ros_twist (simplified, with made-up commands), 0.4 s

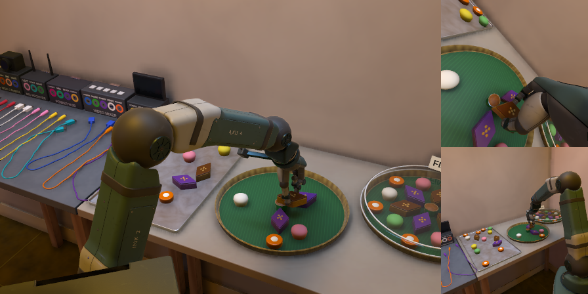R 348 -456 69, -18 0 -98, 68 -72 -12, 19, tips 15 23 124, 15 70 125, 7 44 68. Base. Camera -579 -85 849, 82 -17 -54, -22 -97 -3

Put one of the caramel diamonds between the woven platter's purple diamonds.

twist: {linear: {x: -0.031, y: -0.028, z: -0.023}, angular: {x: 0.00, y: 0.00, z: -0.09}}
gripper: {position: 0.005}
thumb: {thumb_x: 0.000, thumb_y: 0.000, thumb_z: 0.000}
index: {index_x: 0.000, index_y: 0.000, index_z: 0.000}
middle: {middle_x: 0.000, middle_y: 0.000, middle_z: 0.000}
cmd_vel: {linear: {x: 0.000, y: 0.000}, angular: {z: 0.000}}
